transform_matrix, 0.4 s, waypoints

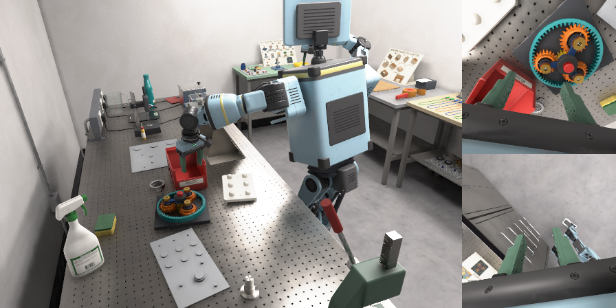R 367 -250 366, 19 -1 -98, -69 -72 -12, 41. L -16 729 188, 11 3 -99, -20 98 0, 70. Base. Camera -1103 1192 833, 76 -45 -46, -53 -84 -5
right matrix: 0.702 -0.688 0.185 0.367 -0.698 -0.716 -0.015 -0.250 0.143 -0.119 -0.983 0.366; gripper: 0.041
left matrix: -0.972 -0.203 0.115 -0.016 -0.201 0.979 0.026 0.729 -0.118 0.002 -0.993 0.188; gripper: 0.070
base: 0.000 0.000 0.000

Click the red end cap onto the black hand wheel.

right matrix: 0.702 -0.688 0.185 0.367 -0.698 -0.716 -0.014 -0.250 0.142 -0.120 -0.983 0.365
left matrix: -0.973 -0.199 0.118 -0.015 -0.198 0.980 0.020 0.713 -0.119 -0.004 -0.993 0.202
